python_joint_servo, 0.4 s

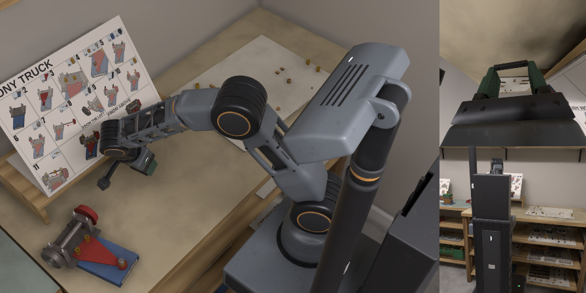R joints -24 31 97 -26 61 -62, 513 120 122, 7 -39 -92, 99 17 1, 54. Torso joints 505. Base. Camera -185 659 1186, 41 -51 -76, -78 -63 0
arm.servo_j([-0.414, 0.533, 1.688, -0.452, 1.063, -1.077])
arm.gripper.move(0.054)
torso.move(0.505)
base.move(0.000, 0.000, 0.000)

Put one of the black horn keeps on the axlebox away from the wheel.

arm.servo_j([-0.597, 0.749, 1.313, -0.395, 1.257, -1.036])
arm.gripper.move(0.049)
base.move(0.000, 0.000, 0.001)
